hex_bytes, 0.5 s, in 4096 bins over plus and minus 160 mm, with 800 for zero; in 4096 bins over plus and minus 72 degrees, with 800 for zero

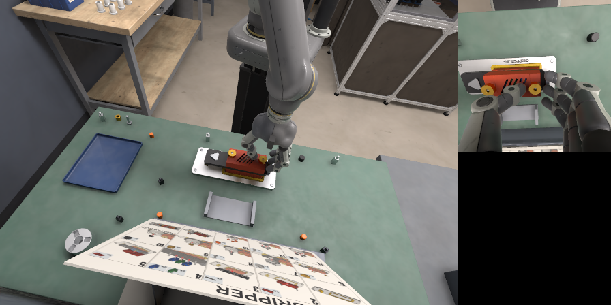R 154 542 390, 0 100 0, 96 0 -27, 33, tips 0 -29 176, 30 27 178, 0 27 178, -30 27 178. Base. Camera 641, 7 80 59, 100 -9 0

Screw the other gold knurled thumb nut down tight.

7EA80B7FE8038041E9C75800800800800800800800800800800800800800800800
